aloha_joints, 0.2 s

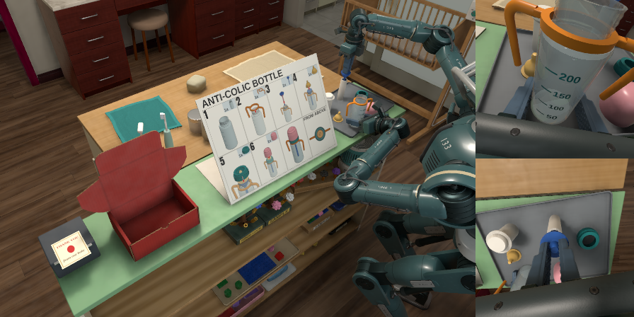R joints 126 37 -118 66 -63 98 -146, 542 -300 148, 1 0 -100, -19 -98 0, 13. L joints 63 -1 -81 111 2 -88 -110, 435 -166 28, 83 -41 -38, -44 -90 1, 52. Torso joints 246. Base. Camera 210 1079 928, 38 -62 -69, -85 -53 0
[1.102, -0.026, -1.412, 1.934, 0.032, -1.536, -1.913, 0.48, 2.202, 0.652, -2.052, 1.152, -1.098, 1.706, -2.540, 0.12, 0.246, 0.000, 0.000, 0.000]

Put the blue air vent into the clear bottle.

[1.102, -0.027, -1.411, 1.932, 0.037, -1.536, -1.914, 0.39, 2.235, 0.600, -2.025, 1.038, -1.084, 1.800, -2.583, 0.09, 0.246, 0.000, 0.000, 0.000]
